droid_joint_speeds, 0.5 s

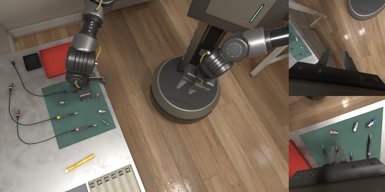R joints 99 36 -115 56 -77 17 160, 626 -440 54, 0 1 -100, 76 66 0, 11. L joints 129 -7 -127 102 -29 20 -152, 478 -70 163, 9 -24 -97, -5 97 -25, 43. Torso joints 717. Camera 930 -140 996, -39 -7 -92, -37 92 9

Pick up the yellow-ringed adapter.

[0.22, -0.04, -0.25, 0.23, 0.11, 0.28, -1.30, 1.00, -0.37, 0.19, 0.09, -0.01, 0.41, -0.72, -0.04, 0.74, 0.000]
